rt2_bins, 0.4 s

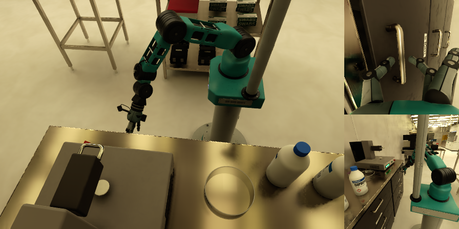R 502 440 191, 26 66 -70, -1 -73 -69, 25, tips 0 -21 122, 19 85 110, 0 19 123, -19 85 110. Camera 177 962 1103, 12 -58 -80, -99 -14 -5

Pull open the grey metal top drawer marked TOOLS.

0 131 135 120 128 128 128 194 128 128 128 128 128 128 128 128 128 128 128 128
